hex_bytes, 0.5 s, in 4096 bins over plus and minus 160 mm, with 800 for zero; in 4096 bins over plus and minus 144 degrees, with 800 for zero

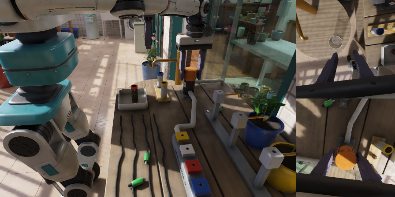R 173 312 695, 0 100 0, -99 0 -13, 62. L -3 227 883, 0 100 0, 9 0 -100, 44. Camera 401, -1 52 86, 100 1 0

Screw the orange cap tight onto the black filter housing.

7FC8007FF8027FF631B47800800800800800800A70
